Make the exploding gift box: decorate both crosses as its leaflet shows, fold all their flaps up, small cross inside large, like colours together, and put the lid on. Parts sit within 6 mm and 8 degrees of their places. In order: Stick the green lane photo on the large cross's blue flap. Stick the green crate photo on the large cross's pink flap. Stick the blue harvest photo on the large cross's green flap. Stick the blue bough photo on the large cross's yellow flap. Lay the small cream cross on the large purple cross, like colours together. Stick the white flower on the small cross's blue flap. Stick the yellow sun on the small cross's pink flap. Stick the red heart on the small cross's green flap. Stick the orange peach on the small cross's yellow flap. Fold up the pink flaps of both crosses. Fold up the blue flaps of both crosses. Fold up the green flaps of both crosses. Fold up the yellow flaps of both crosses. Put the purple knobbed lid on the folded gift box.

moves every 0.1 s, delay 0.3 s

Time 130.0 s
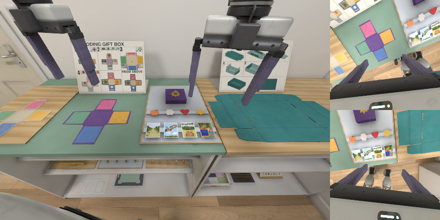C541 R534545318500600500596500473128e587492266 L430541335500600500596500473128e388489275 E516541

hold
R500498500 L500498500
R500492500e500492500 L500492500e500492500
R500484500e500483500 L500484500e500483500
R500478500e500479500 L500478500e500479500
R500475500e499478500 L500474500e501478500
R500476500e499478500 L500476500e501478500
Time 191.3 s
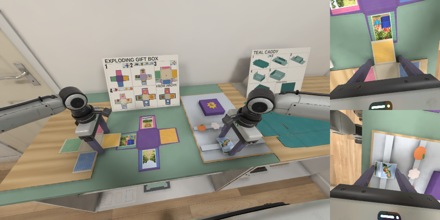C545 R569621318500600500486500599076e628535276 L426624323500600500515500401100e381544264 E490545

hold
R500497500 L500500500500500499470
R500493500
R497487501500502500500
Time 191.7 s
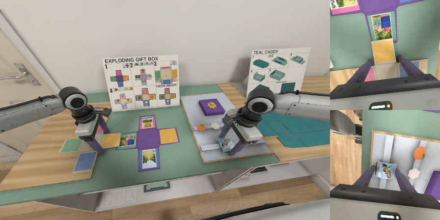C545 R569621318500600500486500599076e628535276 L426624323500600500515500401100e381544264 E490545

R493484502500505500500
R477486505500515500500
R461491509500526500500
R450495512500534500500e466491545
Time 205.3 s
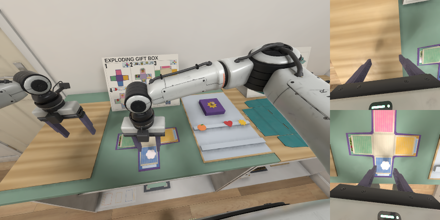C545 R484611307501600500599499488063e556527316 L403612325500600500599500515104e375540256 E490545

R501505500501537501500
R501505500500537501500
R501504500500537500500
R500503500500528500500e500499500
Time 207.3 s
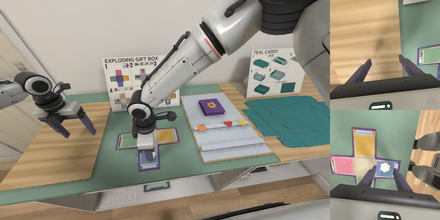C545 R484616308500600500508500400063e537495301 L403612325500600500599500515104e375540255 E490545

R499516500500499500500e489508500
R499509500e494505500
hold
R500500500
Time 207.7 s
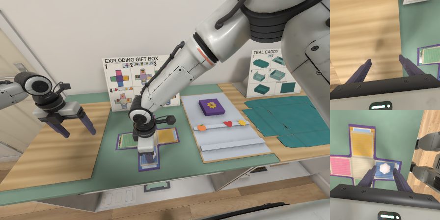C545 R484623307500600500509500400063e533499302 L403612325500600500599500515104e375540255 E490545

hold
R500500500500500500473
hold
hold
hold
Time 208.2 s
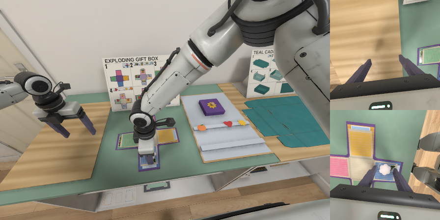C545 R484624307500600500510500400063e532499302 L403612325500600500599500515104e375540256 E490545

hold
hold
L500498500
R500497500500500500494 L500490500
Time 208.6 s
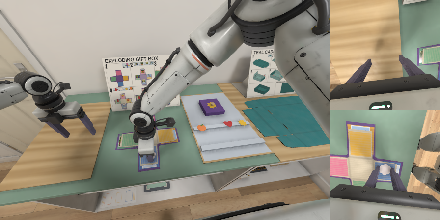C545 R484624307500600500510500400040e532499302 L403612325500600500599500515104e375540256 E490545

R500494500 L500483500
R500488499 L500488500
R500483499500497499500 L500498500
R499484500500486499500 L500509500
R499487501499474500500 L500516500
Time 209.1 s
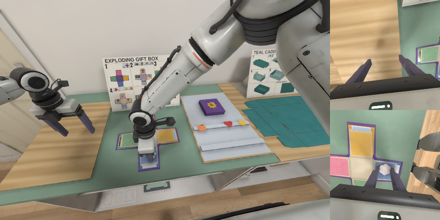C545 R484622307500600500510500400040e534498301 L403607325500600500599500515104e375538255 E490545

R499492500499467500500e511504506 L500512500
R499496500500464500500
R498498499500463500500
R498498499500463500500 L500500500
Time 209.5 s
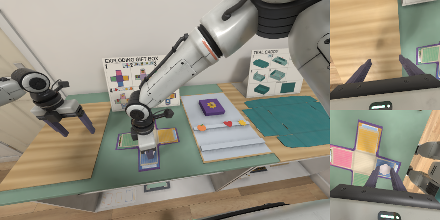C545 R483615307500600500537500407040e539497303 L403612325500600500599500515104e375540256 E490545

R498498500500463500500
R498498500500463500500e505507505
R498498500500464500500
R498498499500463499500
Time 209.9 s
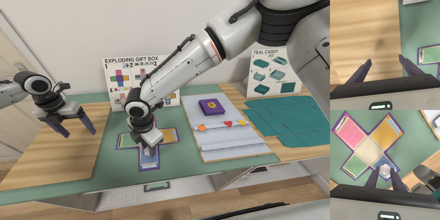C545 R483614307500600500582500442040e542501306 L403612325500600500599500515104e375540255 E490545

R499499499500463499500
R499500500500463500500e504507504
R499502500500463500500
R499503500500463500500
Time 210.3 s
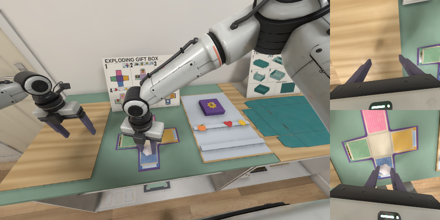C545 R482613307501600500600499496040e544505308 L403612325500600500599500515104e375540255 E490545

R499503500500463500500e503509504
R500502500500463500500
R500503500500463500500
R499503500500463500500e502508503
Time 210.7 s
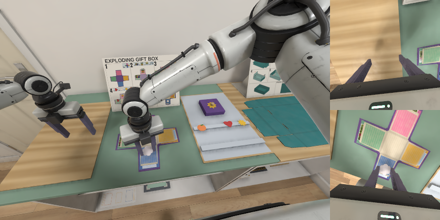C545 R481614307500600500586500551040e546509310 L403612325500600500599500515104e375540255 E490545

R499503500500463500500
R499502500500463500500e501506502
R499503500500464500500
R499503500500467500500
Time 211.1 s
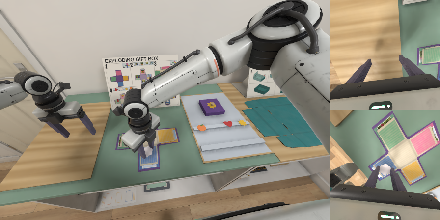C545 R481615307500600500545500590040e547513312 L403612325500600500599500515104e375540255 E490545

R500502500500476500500
R500501500500486500500
R500500500500493500500
hold
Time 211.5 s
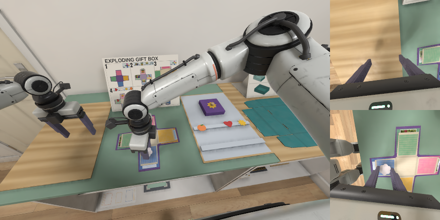C545 R481617307500600500494500600040e548516313 L403612325500600500599500515104e375540255 E490545

hold
R501507500500501500500e498501500
R502514501501501500500e496503500
R502516502501501500500
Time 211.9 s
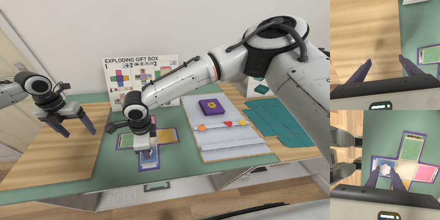C545 R481617307500600500485500599040e548517313 L403612325500600500599500515104e375540255 E490545

R501514501
R500509500
hold
hold
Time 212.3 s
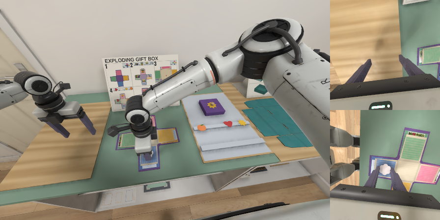C545 R482622307501600500486500599040e547519313 L403612325500600500599500515104e375540255 E490545

hold
R500499500500500500522
hold
R500500500
hold
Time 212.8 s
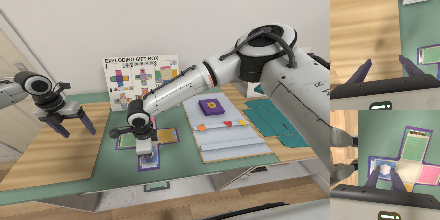C545 R482624307500600501486500599040e547520313 L403612325500600500599500515104e375540255 E490545

hold
hold
R500498502
R499494506
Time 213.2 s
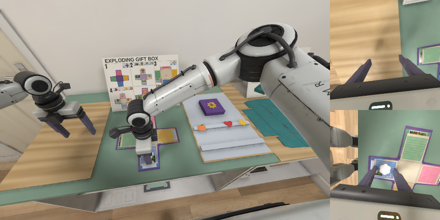C545 R482624307500600500486500599062e547520313 L403612325500600500599500515104e375540255 E490545

R498493514501500501500
R498496522503501501500
R498500520
R498503512501500500500
R499504505
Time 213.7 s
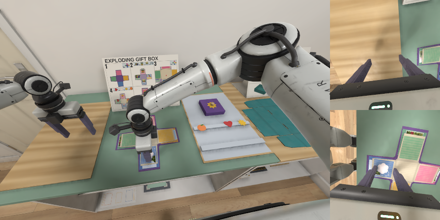C545 R481621312500600502486498599062e548519314 L403612325500600500599500515104e375540256 E490545

R500505501
R500504500
R500502500
hold
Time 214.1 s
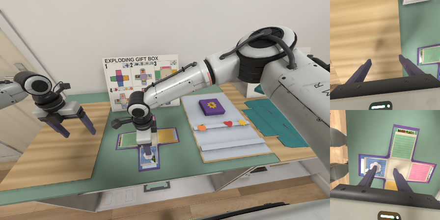C545 R480623317500600503487497599062e547521314 L403612325500600500599500515104e375540256 E490545

hold
R500494500e499491498
R501484500501500500500e503487498
R508474502e512484498
R518471505e522482498
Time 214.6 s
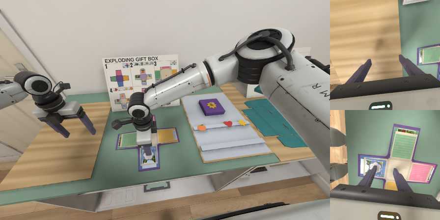C545 R480623316500600503487497599062e547520314 L403612325500600500599500515104e375540256 E490545

R533480509e534487499
R546492512499500500500e545492498
R555498514e550497496
R557498515e552498492
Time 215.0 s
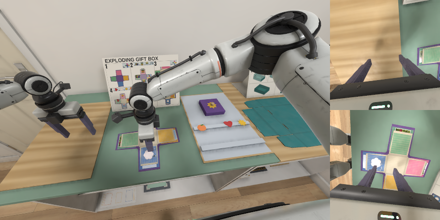C545 R486612318499600504486496599062e557513313 L403612325500600500599500515104e375540256 E490545

R558499515499500499500e552498488
R558498515e550501485
R558498516e548503482
R559499516e549511479
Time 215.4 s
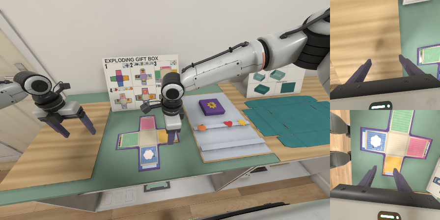C545 R510611325499600503486497599062e581512310 L403612325500600500599500515104e375540255 E490545

R558498515499500499500e547516477
R558498515e541514475
R558498516e536514474
R558499516e532516474
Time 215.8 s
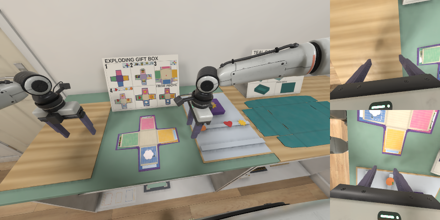C545 R536610332499600502486498599062e603516300 L403612325500600500599500515104e375540255 E490545

R559500516
R559502515499500499500
R558504515
R557505516
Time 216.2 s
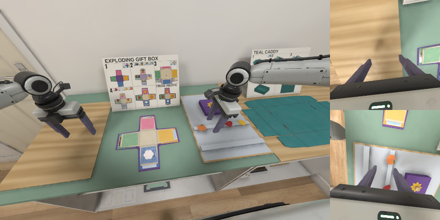C545 R562609339499600502486498599062e619523288 L403612325500600500599500515104e375540255 E490545

R555505515e508503489
R550505513
R536503510500500499500
R522502506
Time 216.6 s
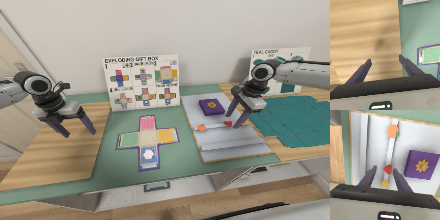C545 R588611346499600500486500599062e624526281 L403612325500600500599500515104e375540255 E490545

R510500504
hold
hold
hold
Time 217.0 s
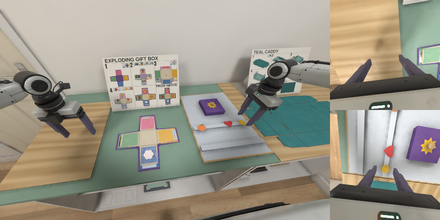C545 R602612350499600500486500599062e625527280 L403612325500600500599500515104e375540255 E490545

hold
R501509501
R501518502
R501520502e499510503
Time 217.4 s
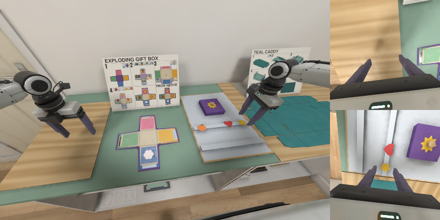C545 R602612350500600500486500599062e625527280 L403612325500600500599500515104e375540255 E490545

R501516501e500509501
R501510500
hold
hold
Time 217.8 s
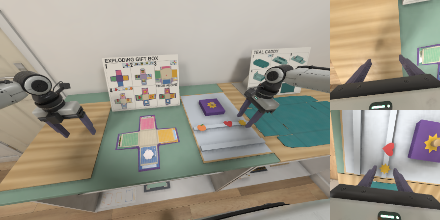C545 R603619351500600500486500599062e624531282 L403612325500600500599500515104e375540255 E490545

hold
R500500500500499500479
hold
hold
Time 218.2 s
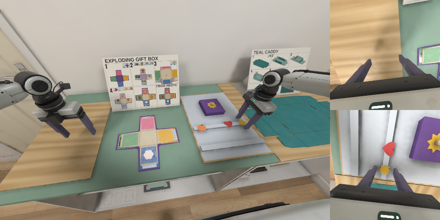C545 R603621351500600500486500599062e624531282 L403612325500600500599500515104e375540256 E490545

hold
hold
hold
R500498500
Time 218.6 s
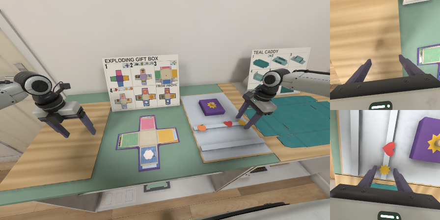C545 R603621351500600500485500599045e624531282 L403612325500600500599500515104e375540256 E490545

R500495500500500500496
R499491500
R497486500
R486485500
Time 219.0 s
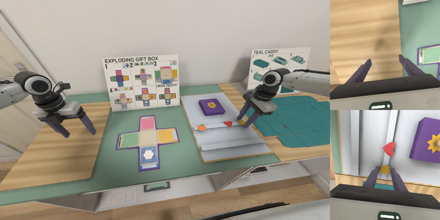C545 R603620351500600500485500599045e624531282 L403612325500600500599500515104e375540255 E490545

R468489500
R452494500e488493516
R442497501e482490522
R438498501
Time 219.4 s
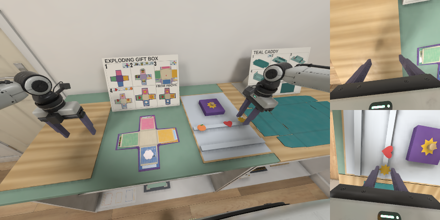C545 R596614351500600500485500599045e623529283 L403612325500600500599500515104e375540256 E490545

R437499500
R437499500
R436498500e467494527
R436498501e462493527
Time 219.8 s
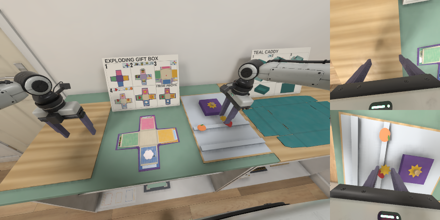C545 R569613351501600500485500599045e614526294 L403612325500600500599500515104e375540256 E490545

R437498501e460496525
R437499501e457498523
R437499501e455500520
R437500501e452501517
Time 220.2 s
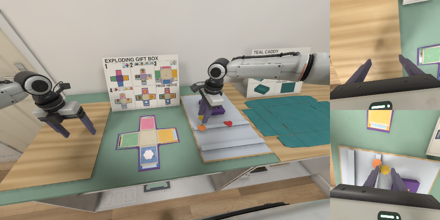C545 R540612351501600500485500599045e597524306 L403612325500600500599500515104e375540256 E490545

R437501501
R437504501
R437507501
R440509501e443511502
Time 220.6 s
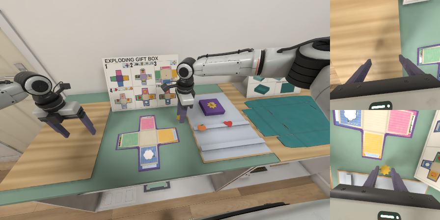C545 R512613351501600499485501599045e574525314 L403612325500600500599500515104e375540256 E490545

R442509501e442511497
R452507501
R467505501
R483502502
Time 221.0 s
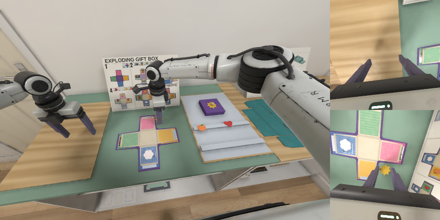C545 R485616351501600499485501599045e548530315 L403612325500600500599500515104e375540256 E490545

R494500501
hold
hold
hold
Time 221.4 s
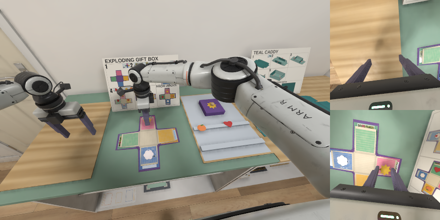C545 R475618351500600500485500599045e538534313 L403612325500600500599500515104e375540256 E490545

hold
R500507501
R500513501
R500515500
R499512501501500500500
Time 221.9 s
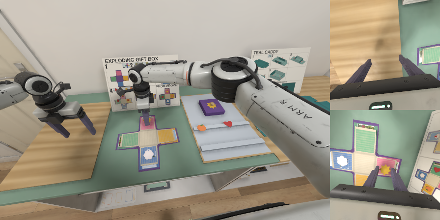C545 R475618351500600500485500599045e538534313 L403612325500600500599500515104e375540256 E490545

R499507500
hold
hold
hold
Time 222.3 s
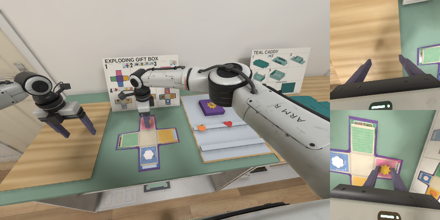C545 R475624351500600500485500599045e537537313 L403612325500600500599500515104e375540255 E490545

R500500500500500500517
hold
hold
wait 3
R501498498
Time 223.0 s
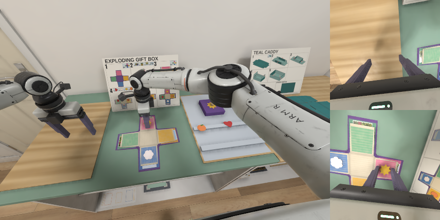C545 R475624351500600501485499599051e537537313 L403612325500600500599500515104e375540256 E490545

R501495494499500500500
R502494487498500500500
R504496479497500500500e511490503 Le500501500
R503499480
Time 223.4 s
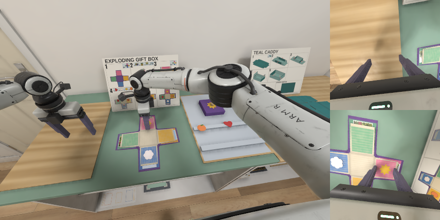C545 R475623350500600500485500599062e538537313 L403612325500600500599500515104e375540255 E490545

R502503489
R501505495499500500500
R501506498
R500504500
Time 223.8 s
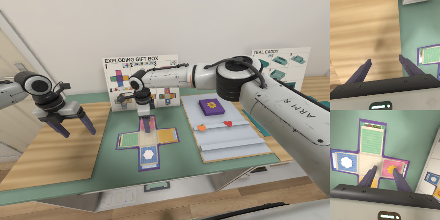C545 R477622343500600498485502599062e542533314 L403612325500600500599500515104e375540256 E490545

hold
hold
R500492500
R501483500
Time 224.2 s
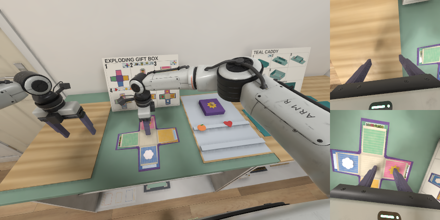C545 R477623342500600497485503599062e542534314 L403612325500600500599500515104e375540256 E490545

R510474500
R522472501
R539481502e539481503
R554492502
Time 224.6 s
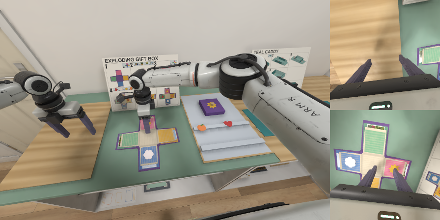C545 R479616342500600497485503599062e545530315 L403612325500600500599500515104e375540256 E490545

R561497502500499500500
R564498503e557492493
R565498503500499499500
R564498503500499499500
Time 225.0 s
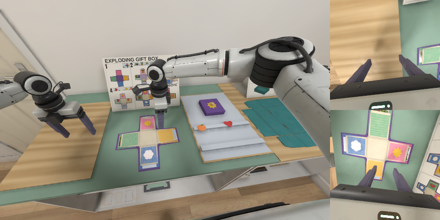C545 R500611343500600498485502599062e567524315 L403612325500600500599500515104e375540255 E490545

R564498503
R564498503500499499500e547498478
R564499503e544498475
R563499503500499500500e541501473
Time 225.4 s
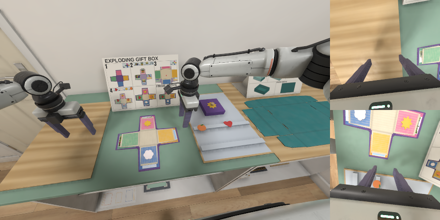C545 R529610345500600499484501599062e591523309 L403612325500600500599500515104e375540255 E490545

R564502502
R563504503500500499500
R561506503501499499500
R556506502
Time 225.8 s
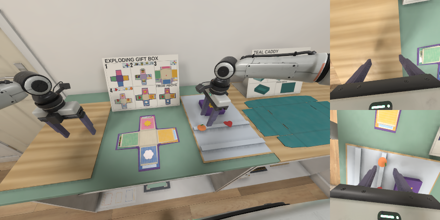C545 R557610346499600500482500598062e611524297 L403612325500600500599500515104e375540255 E490545

R542505501e514504484
R526503501e507500491
R512500502
R503500501
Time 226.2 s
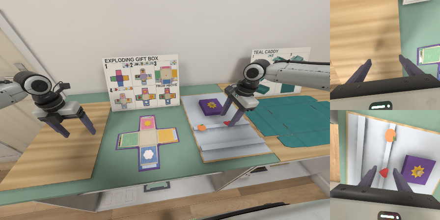C545 R581612347499600500481500598062e621527286 L403612325500600500599500515104e375540256 E490545

hold
hold
R500509500500502499500
R500517500500504499500
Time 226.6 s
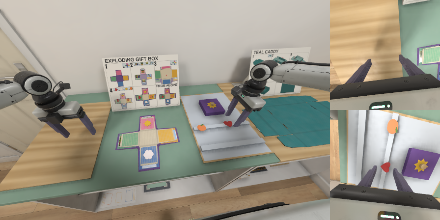C545 R584612348500600500481500598062e622527285 L403612325500600500599500515104e375540255 E490545

R500519500
R500516500500502500500
R501510500
hold
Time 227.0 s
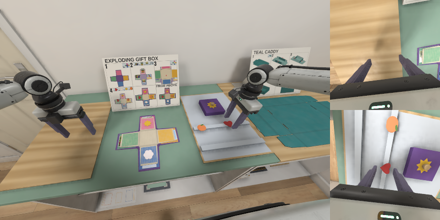C545 R584618348501600500484500599062e621529286 L403612325500600500599500515104e375540255 E490545

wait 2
R500499500500500500475
hold
R499500500
hold
